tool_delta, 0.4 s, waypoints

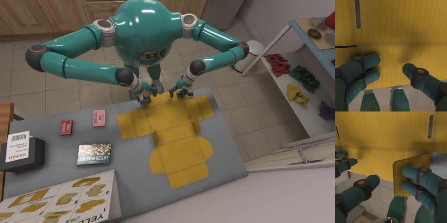R 16 727 409, 46 87 15, -83 49 -27, 29, tips 0 -24 146, 12 22 147, -12 22 147. L 163 774 459, -25 97 -9, -92 -26 -30, 30, tips 0 24 146, 12 -23 146, -12 -23 146. Base. Camera 798, 14 90 41, 99 -15 0

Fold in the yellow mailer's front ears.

R500490535524500500499t500500500i500500500m500500499 L500498505500500500505t500500499i500496501m500494502 B500500500
